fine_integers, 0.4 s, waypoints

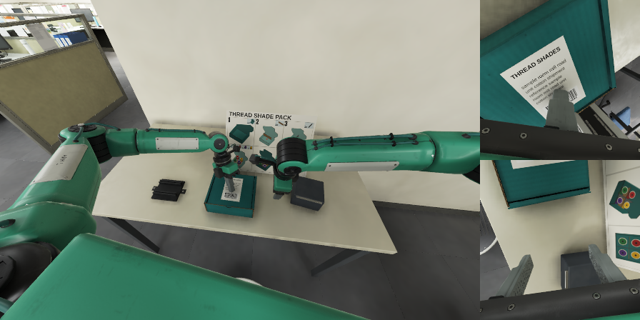R 488 -29 177, 26 3 -96, 96 10 27, 80. L 487 145 89, -32 -31 -89, -45 -78 43, 0. Base. Head 14 46. Camera 133 20 653, 67 17 -72, 24 -97 0
48774,-2850,17667,19788,21877,3024,7987,48750,14508,8862,26200,-7343,-3204,0,0,0,0,2442,8046

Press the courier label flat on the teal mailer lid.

48917,-2781,17567,19771,21844,2983,7987,47706,14409,10110,26206,-7324,-3244,110,-4,10,0,2442,8046
